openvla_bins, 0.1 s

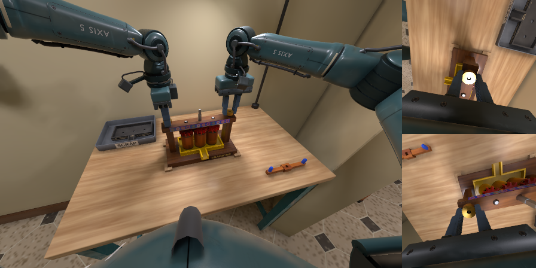R 104 -85 488, 0 75 67, -97 17 -19, 27. L -113 -47 448, 1 75 66, -24 -64 73, 27. Base. Head -4 42. Camera 437, 0 -75 -67

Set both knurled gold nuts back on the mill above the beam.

128 128 128 128 128 128 44 128 128 128 128 128 128 44 128 128 128 128 128
